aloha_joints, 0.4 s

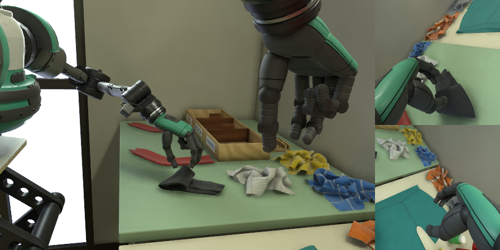R joints -4 103 23 101 112 -61 -12, 503 -380 278, -1 1 -100, 89 45 0, 49, tips 15 15 125, 23 79 126, 6 79 126, -10 40 66, -22 39 59. L joints 58 49 -70 126 26 -59 51, 473 40 72, 19 -11 -98, -86 47 -22, 34, tips 15 -22 125, 24 -71 125, 6 -71 125, -10 -40 66, -21 -39 59. Torso joints 219. Base. Camera 312 -685 377, 22 94 -26, 98 -21 4
[1.021, 0.862, -1.222, 2.198, 0.461, -1.031, 0.891, 0.35, 0.015, -0.022, 0.125, 0.024, -0.071, 0.125, 0.006, -0.071, 0.125, -0.010, -0.040, 0.066, -0.021, -0.039, 0.059, -0.063, 1.801, 0.398, 1.762, 1.962, -1.065, -0.210, 0.51, 0.015, 0.015, 0.125, 0.023, 0.079, 0.126, 0.006, 0.079, 0.126, -0.010, 0.040, 0.066, -0.022, 0.039, 0.059, 0.219, 0.000, 0.000, 0.000]

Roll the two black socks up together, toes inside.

[0.996, 0.912, -1.221, 2.251, 0.452, -1.017, 0.894, 0.41, 0.015, -0.019, 0.125, 0.024, -0.074, 0.125, 0.006, -0.074, 0.125, -0.010, -0.040, 0.066, -0.021, -0.039, 0.059, -0.065, 1.803, 0.398, 1.761, 1.963, -1.063, -0.211, 0.51, 0.015, 0.015, 0.125, 0.023, 0.079, 0.125, 0.006, 0.079, 0.125, -0.010, 0.040, 0.066, -0.021, 0.038, 0.059, 0.219, 0.000, 0.000, 0.000]
